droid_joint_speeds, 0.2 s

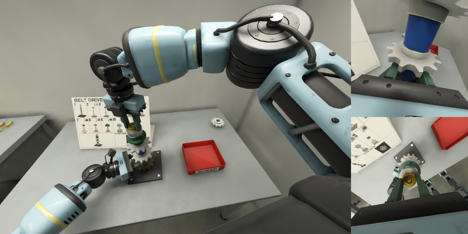R joints 142 1 -113 73 -57 79 95, 523 33 1040, 1 0 -100, -53 -85 0, 34. L joints 60 32 -57 85 -51 34 -88, 527 21 823, 24 -96 -17, -97 -24 0, 44. Torso joints 417. Base. Head -17 40. Camera 189 -25 1334, 73 -23 -64, -29 -96 0

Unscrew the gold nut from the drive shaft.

[-0.17, 0.05, 0.25, -0.02, -0.27, 0.17, -2.00, 0.99, -0.01, 0.00, 0.01, -0.01, 0.01, 0.01, -0.01, 0.69, 0.002, 0.000, 0.000, 0.00, 0.00, 0.00]
